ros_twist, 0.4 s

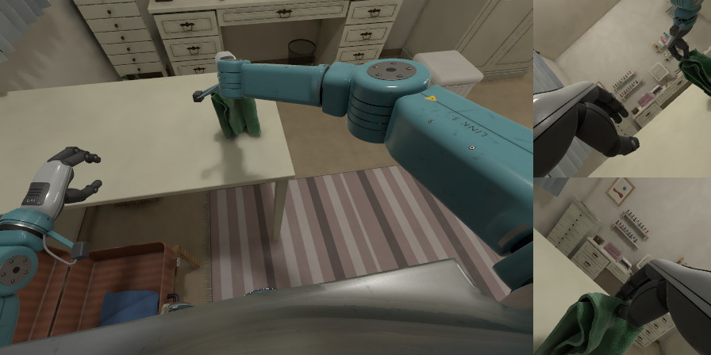R 711 1 987, 44 1 -90, 90 2 44, 3, tips 5 40 122, 20 54 124, 5 61 127. L 449 313 986, 69 -12 -71, -70 12 -70, 37, tips 15 -21 124, 21 -73 126, 4 -73 125. Base. Head -10 58. Camera 122 -12 1391, 52 -9 -85, -17 -99 0

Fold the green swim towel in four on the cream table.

right_twist: {linear: {x: 0.000, y: 0.000, z: 0.000}, angular: {x: 0.00, y: 0.00, z: 0.00}}
right_gripper: {position: 0.000}
right_thumb: {thumb_x: 0.000, thumb_y: 0.000, thumb_z: 0.000}
right_index: {index_x: 0.000, index_y: 0.000, index_z: 0.000}
right_middle: {middle_x: 0.000, middle_y: 0.000, middle_z: 0.000}
left_twist: {linear: {x: 0.000, y: 0.000, z: 0.000}, angular: {x: 0.00, y: 0.00, z: 0.00}}
left_gripper: {position: 0.037}
left_thumb: {thumb_x: 0.000, thumb_y: 0.000, thumb_z: 0.000}
left_index: {index_x: 0.000, index_y: 0.000, index_z: 0.000}
left_middle: {middle_x: 0.000, middle_y: 0.000, middle_z: 0.000}
cmd_vel: {linear: {x: 0.000, y: 0.000}, angular: {z: 0.000}}
head: {pan: 0.00, tilt: 0.00}
